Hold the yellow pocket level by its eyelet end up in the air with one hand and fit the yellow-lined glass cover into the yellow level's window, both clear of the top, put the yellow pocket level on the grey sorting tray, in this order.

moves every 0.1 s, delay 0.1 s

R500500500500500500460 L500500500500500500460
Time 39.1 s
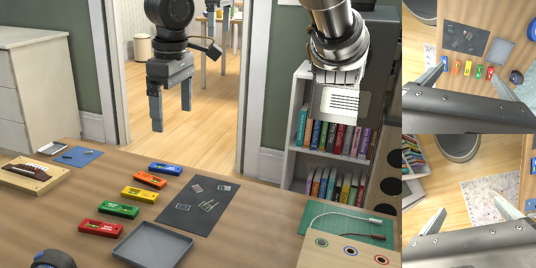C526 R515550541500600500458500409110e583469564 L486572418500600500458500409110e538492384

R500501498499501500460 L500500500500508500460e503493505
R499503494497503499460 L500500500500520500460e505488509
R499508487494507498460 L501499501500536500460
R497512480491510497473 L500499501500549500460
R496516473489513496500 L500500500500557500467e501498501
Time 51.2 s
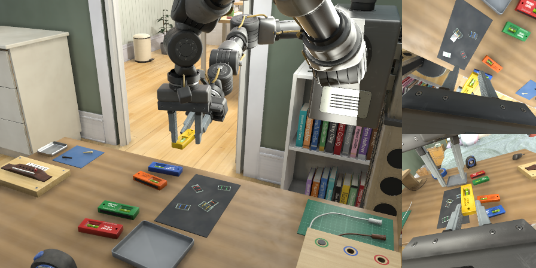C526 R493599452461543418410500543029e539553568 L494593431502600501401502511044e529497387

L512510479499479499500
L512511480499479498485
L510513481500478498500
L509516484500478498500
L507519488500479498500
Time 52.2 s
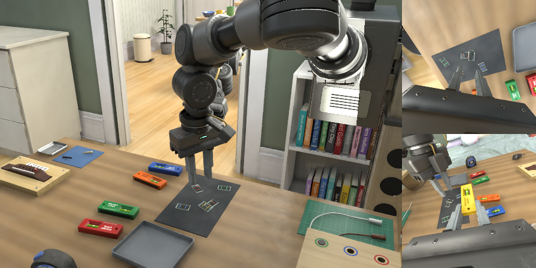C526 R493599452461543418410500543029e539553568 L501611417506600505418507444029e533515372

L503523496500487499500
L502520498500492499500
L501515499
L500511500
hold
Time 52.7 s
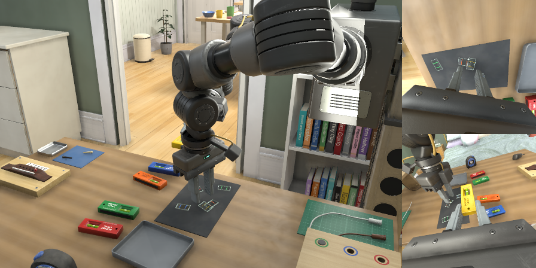C526 R493599452461543418410500543029e539553568 L502620416506600505426508434029e531522370

hold
hold
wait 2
L500503500500499500496
L499506500
L499509500
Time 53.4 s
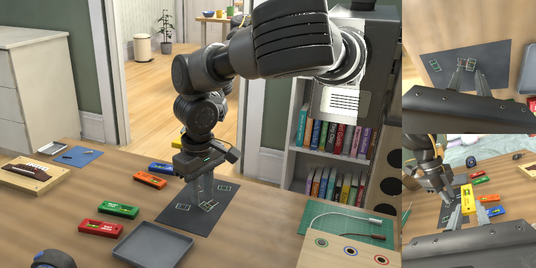C526 R493599452461543418410500543029e539553568 L502621416506600505426508433026e531523370

L499509501
L500507501
hold
L500501500
hold
hold
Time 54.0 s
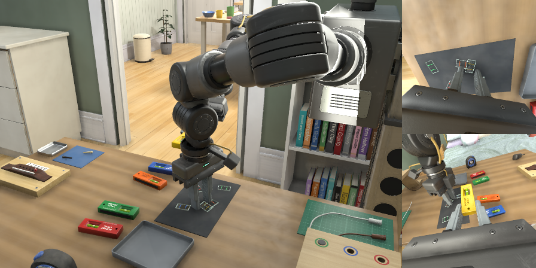C526 R493599452461543418410500543029e539553568 L501624416506600505426508433025e530526370

L500501500500500500495
hold
hold
L500500500500500500495
hold
L500500500500500500495
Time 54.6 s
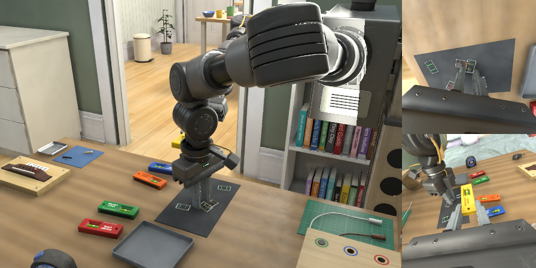C526 R493599452461543418410500543029e539553568 L501624416506600505426508433017e530526370

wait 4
L501497500
L501493501500501500500
L500486502500504500500
L499479503501508501500
L498474505502513501500
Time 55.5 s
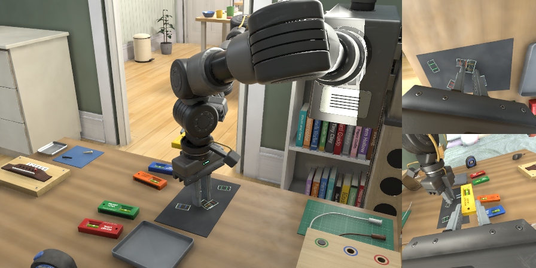C526 R493599452461543418410500543029e539553568 L501621416506600505424508435017e531522371

L499471507503516501500
L498470507503519501500
L498470508503520501500
L497470508503520501500
L498471509503520501500
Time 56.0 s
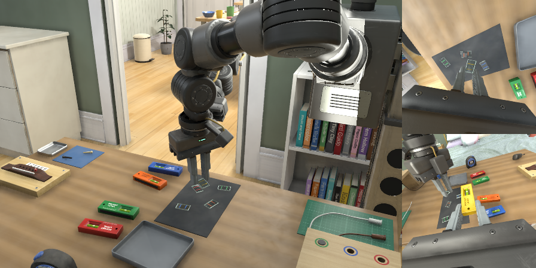C526 R493599452461543418410500543029e539553568 L500607420506599508409509460017e535512372

L497472511503520501500
L496474514503521501500
L494479519503521501500
L493482523503520501500
L492485525503520501500
